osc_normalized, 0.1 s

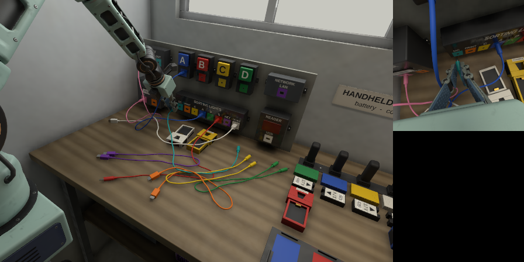R 704 138 883, 58 4 -81, 7 -100 0, 11. Base. Camera -10 -394 1307, 75 42 -52, 53 -84 8

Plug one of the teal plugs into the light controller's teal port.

[0.007, -0.005, -0.007, 0.010, 0.018, -0.014, 1.00, 0.000, 0.000, 0.000]
